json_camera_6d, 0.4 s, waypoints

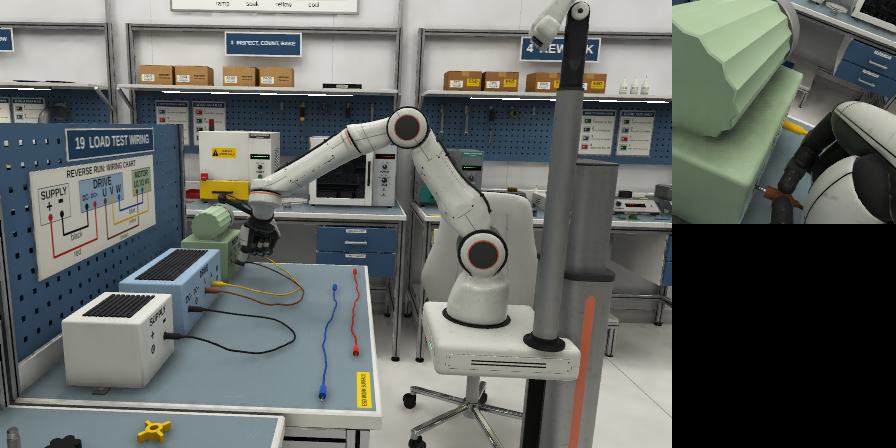R -285 123 1547, -32 92 20, 4 -20 98, 0, tips 25 52 154, 26 78 157, 9 64 88, -14 61 79, -31 60 72. Base. Camera 467, 2 -98 -19
{"arm": {"position": [-0.285, 0.123, 1.547], "rotation": [-0.945, -0.324, -0.029, 0.039, -0.201, 0.979], "gripper": 0.000, "thumb": [0.025, 0.052, 0.154], "index": [0.026, 0.078, 0.157], "middle": [0.009, 0.064, 0.088], "ring": [-0.014, 0.061, 0.079], "little": [-0.031, 0.060, 0.072]}, "base": [0.000, 0.000, 0.000]}

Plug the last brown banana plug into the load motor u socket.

{"arm": {"position": [-0.293, 0.122, 1.547], "rotation": [-0.945, -0.324, -0.030, 0.038, -0.201, 0.979], "gripper": 0.000, "thumb": [0.029, 0.073, 0.144], "index": [0.030, 0.059, 0.146], "middle": [0.009, 0.064, 0.089], "ring": [-0.014, 0.062, 0.079], "little": [-0.031, 0.059, 0.072]}, "base": [0.000, 0.000, 0.000]}
